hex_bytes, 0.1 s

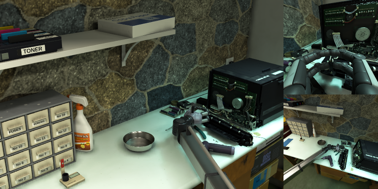R 329 781 1691, 58 3 82, 82 0 -58, 0, tips 18 -8 130, 18 5 130, -18 12 130, -18 -11 130. Camera 860, 0 38 93, 100 -1 0

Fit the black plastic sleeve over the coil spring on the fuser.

80E8057FE8008257E8FFF800800800800800800800800800800800800
